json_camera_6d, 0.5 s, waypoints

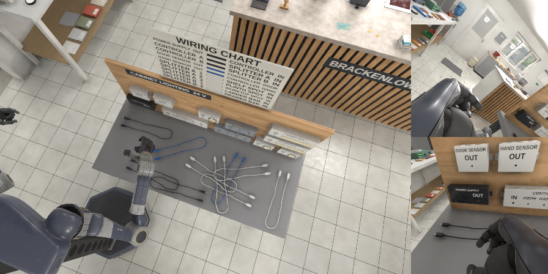R -358 37 1340, -59 -1 81, 41 -87 28, 19, tips 15 23 125, 15 70 125, 6 44 74, -10 40 66, -21 39 60. L -998 -106 1318, 99 5 14, 0 95 -31, 18, tips 15 -24 124, 15 -70 126, 6 -43 75, -10 -40 66, -22 -39 59. Base. Camera 1402, 0 -31 -95
{"right": {"position": [-0.358, 0.037, 1.340], "rotation": [-0.699, -0.500, -0.512, 0.412, -0.866, 0.283], "gripper": 0.019, "thumb": [0.015, 0.023, 0.125], "index": [0.015, 0.070, 0.125], "middle": [0.006, 0.044, 0.074], "ring": [-0.010, 0.040, 0.066], "little": [-0.021, 0.039, 0.060]}, "left": {"position": [-0.998, -0.106, 1.318], "rotation": [0.143, -0.307, -0.941, -0.001, 0.951, -0.310], "gripper": 0.018, "thumb": [0.015, -0.024, 0.124], "index": [0.015, -0.070, 0.126], "middle": [0.006, -0.043, 0.075], "ring": [-0.010, -0.040, 0.066], "little": [-0.022, -0.039, 0.059]}, "base": [0.000, 0.000, 0.000]}

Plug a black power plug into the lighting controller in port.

{"right": {"position": [-0.449, -0.102, 1.436], "rotation": [-0.731, -0.411, -0.544, 0.288, -0.909, 0.299], "gripper": 0.018, "thumb": [0.016, 0.024, 0.125], "index": [0.015, 0.070, 0.125], "middle": [0.006, 0.044, 0.074], "ring": [-0.010, 0.040, 0.066], "little": [-0.021, 0.039, 0.060]}, "left": {"position": [-0.998, -0.107, 1.319], "rotation": [0.143, -0.308, -0.941, -0.001, 0.950, -0.311], "gripper": 0.018, "thumb": [0.015, -0.023, 0.124], "index": [0.015, -0.070, 0.125], "middle": [0.006, -0.043, 0.075], "ring": [-0.010, -0.040, 0.067], "little": [-0.021, -0.039, 0.059]}, "base": [0.000, 0.000, 0.000]}
